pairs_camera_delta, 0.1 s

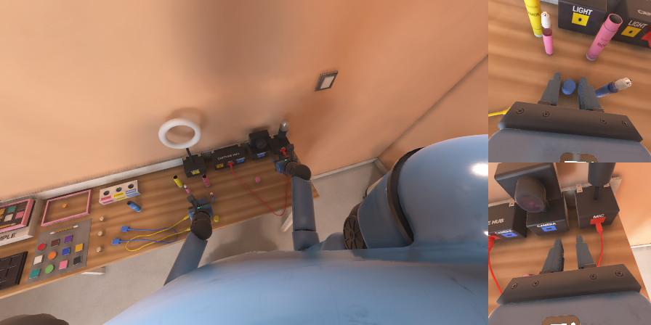R 165 -17 930, -25 -27 93, 95 -27 17, 26. L -202 180 874, -22 -27 94, 95 -25 15, 36. Base. Camera 1656, 0 -53 -85

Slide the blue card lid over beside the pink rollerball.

R: position x=+0 y=+0 z=+0 rotation rx=+0.0 ry=+0.0 rz=+0.1 | L: position x=+0 y=+0 z=-1 grip=-3 | base forward=+0 left=+0 turn_left=+0.0
